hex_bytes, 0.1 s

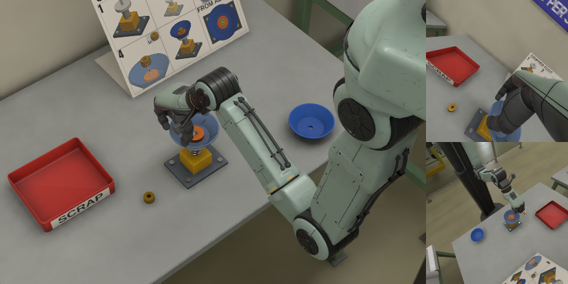R -97 1262 1038, -1 100 0, -67 0 74, 28, tips 19 24 149, 20 88 150, 8 52 90, -13 49 80. Base. Camera 1442, -1 78 62, 100 1 0

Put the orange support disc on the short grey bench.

72A80580B800800800C33800800800800800800800800800800800800800800800
